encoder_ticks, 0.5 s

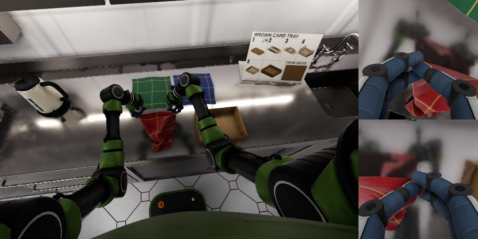R joints -10 21 79 40 -95 97, 586 -59 92, 3 1 -100, 14 -99 0, 0, tips 0 -5 145, 12 1 146, -12 5 148. L joints -2 14 92 36 -87 116, 584 141 108, 3 1 -100, 35 -94 0, 0, tips 0 1 143, 12 -3 147, -12 0 145. Torso joints 785. Base. Camera 99 -9 873, 48 -7 -88, -15 -99 0
1932,2288,2952,2504,966,3152,0,0,-5,145,12,1,146,-12,5,148,2025,2211,3093,2456,1057,3369,0,0,1,143,12,-3,147,-12,0,145,785,0,0,2048

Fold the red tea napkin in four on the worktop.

1938,2286,3052,2507,936,3186,1,0,25,125,12,-21,133,-12,-22,132,2031,2228,3152,2453,1005,3342,0,0,-24,127,12,22,132,-12,18,134,785,0,0,2048
